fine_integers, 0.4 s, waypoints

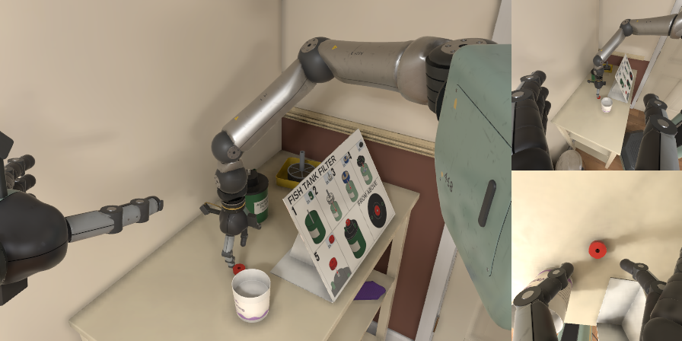R 485 -401 899, -1 0 -100, -30 -96 0, 63, tips 0 -41 145, 23 102 129, 0 40 147, -23 101 131. L 579 86 1435, -15 -95 -29, -98 18 -7, 126, tips 0 76 145, 23 -74 147, 0 -74 147, -23 -74 147. Base. Camera 364 466 1713, 6 -84 -54, -100 -5 -3
48511,-40084,89864,-31038,4708,132,6337,0,-4126,14457,2303,10246,12919,0,3981,14676,-2303,10111,13059,57904,8630,143490,12381,-15647,10068,12610,0,7575,14485,2303,-7410,14652,0,-7410,14652,-2303,-7410,14652,0,0,0

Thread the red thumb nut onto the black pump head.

48367,-40137,85533,-31048,4712,153,4955,0,-3395,14460,2303,10225,12912,0,3178,14679,-2303,10287,12961,57967,8627,143456,12377,-15647,10076,12610,0,7576,14485,2303,-7410,14652,0,-7410,14652,-2303,-7410,14652,-5,-1,-3
